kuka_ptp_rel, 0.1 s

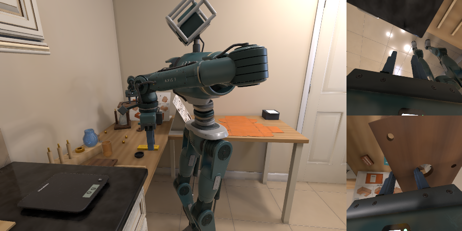R joints 106 107 -112 91 -110 82 -90, 256 -679 227, -4 -26 -96, 98 -21 1, 44. L joints 107 66 -112 123 92 -81 36, 371 272 271, -1 0 -100, -35 -94 0, 37. Torso joints 497. Base. Camera 515 830 536, -37 -89 -28, -92 39 -3

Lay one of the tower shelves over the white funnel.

R: PTP_REL {A1 0.38, A2 -1.05, A3 -1.04, A4 -4.41, A5 0.65, A6 -1.92, A7 -3.22}
R: GRIP(33.8)
L: PTP_REL {A1 0.11, A2 0.02, A3 0.04, A4 -0.04, A5 0.13, A6 -0.10, A7 -0.07}
SET_torso({t1 -0.9})
